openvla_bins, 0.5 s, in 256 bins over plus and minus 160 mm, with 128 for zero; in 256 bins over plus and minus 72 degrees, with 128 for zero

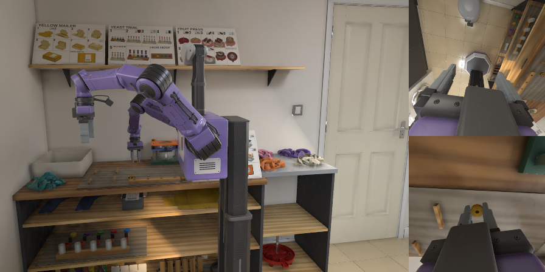R -445 157 1995, 0 98 18, 91 -8 40, 28. L -447 5 1178, 0 98 17, -18 -17 97, 94. Base. Camera 1417, 0 -98 -17

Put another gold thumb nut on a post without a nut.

166 47 164 128 101 123 0 128 128 128 128 128 128 255 128 128 128
